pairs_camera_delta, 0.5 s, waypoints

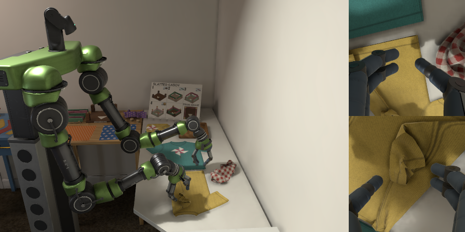R 30 370 1390, 16 86 49, -76 43 -49, 69, tips 0 -44 145, 12 42 147, -12 42 147. L 147 256 1579, -8 91 40, 96 18 -21, 23, tips 0 21 146, 12 -20 147, -12 -19 147. Base. Camera 914, 0 -92 -38

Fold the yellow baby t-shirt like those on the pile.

R: position x=+111 y=-10 z=+29 grip=+1 thumb thumb_x=+0 thumb_y=+0 thumb_z=+0 index index_x=+0 index_y=+0 index_z=+0 middle middle_x=+0 middle_y=+0 middle_z=+0 | L: position x=+6 y=+1 z=+1 rotation rx=+0.3 ry=-0.1 rz=-0.5 grip=-1 thumb thumb_x=+0 thumb_y=+0 thumb_z=+0 index index_x=+0 index_y=+0 index_z=+0 middle middle_x=+0 middle_y=+0 middle_z=+0
